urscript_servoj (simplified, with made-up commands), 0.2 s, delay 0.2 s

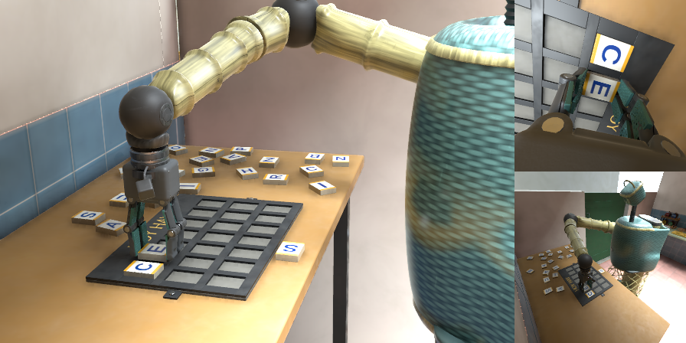R joints 106 -7 80 97 104 77 -13, 512 341 32, 1 0 -100, 91 41 0, 54. Torso joints 545. Base. Camera -321 1038 508, 62 -72 -31, -76 -65 -3
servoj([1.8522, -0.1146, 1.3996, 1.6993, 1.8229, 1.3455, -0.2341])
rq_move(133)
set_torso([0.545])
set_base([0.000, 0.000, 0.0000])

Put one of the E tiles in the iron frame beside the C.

servoj([1.8447, -0.1157, 1.3908, 1.7015, 1.8139, 1.3374, -0.2343])
rq_move(143)
set_base([0.000, 0.000, -0.0005])
